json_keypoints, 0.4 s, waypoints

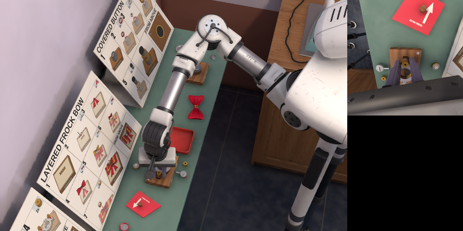R 541 333 52, 0 -1 -100, 82 57 -1, 21. Base. Camera -22 979 1550, 36 -46 -81, -81 -59 -2
{"arm": {"points": [541.6, 333.5, 172.3, 524.4, 321.2, 52.4, 557.8, 344.6, 52.2]}, "base": [0.0, 0.0, 0.000]}

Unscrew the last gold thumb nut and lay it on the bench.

{"arm": {"points": [541.5, 333.5, 172.5, 532.6, 327.4, 52.6, 549.2, 338.5, 52.5]}, "base": [-0.6, 0.3, 0.000]}
